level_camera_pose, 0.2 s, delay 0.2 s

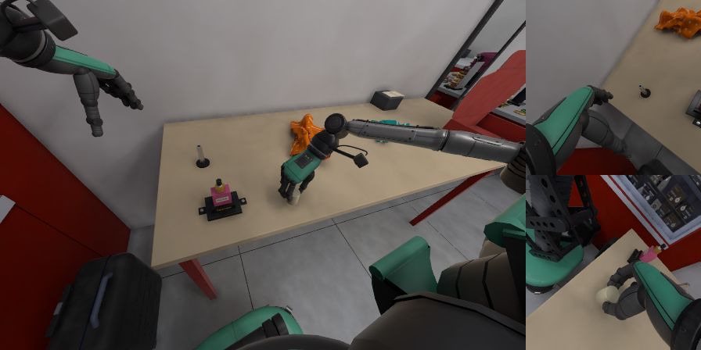R 122 419 330, 0 100 1, -86 0 -51, 29, tips 15 22 125, 24 66 126, 7 66 126, -10 40 66, -21 39 59. L -298 203 352, -1 100 0, -16 0 -99, 96, tips 15 12 123, 21 -106 124, 4 -106 125, -13 -107 122, -28 -104 102. Camera 460, 5 72 69, 100 -6 0
R530605332500600501414500449029t500500500i500500500m500500500r500500500l500500500 L426551338499600500484500401096t500500500i500500500m500500500r500500500l500500500

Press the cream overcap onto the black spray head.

R530604333500600501414500449011t502526492i499489496m499488494r500500497l500500497
